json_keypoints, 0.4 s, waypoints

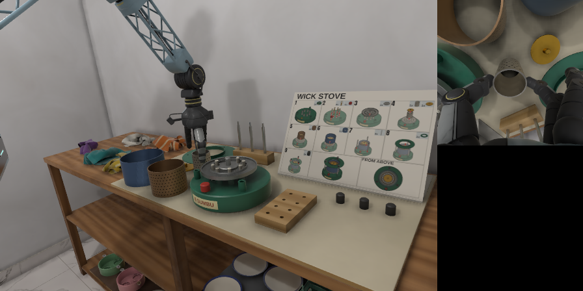R 732 240 100, 0 0 -100, 35 94 0, 61, tips 0 -44 175, 30 113 166, 0 41 178, -30 113 166. Camera 294 -674 419, 47 83 -28, 85 -52 -12
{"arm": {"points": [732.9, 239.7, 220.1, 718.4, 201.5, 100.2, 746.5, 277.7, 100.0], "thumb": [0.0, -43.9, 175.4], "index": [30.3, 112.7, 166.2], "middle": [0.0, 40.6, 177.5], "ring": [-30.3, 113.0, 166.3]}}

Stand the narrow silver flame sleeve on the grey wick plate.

{"arm": {"points": [731.2, 213.0, 292.8, 719.2, 181.8, 172.9, 742.1, 244.0, 172.8], "thumb": [0.0, -32.2, 174.0], "index": [30.3, 99.8, 174.2], "middle": [0.0, 25.0, 174.7], "ring": [-30.3, 100.9, 173.7]}}
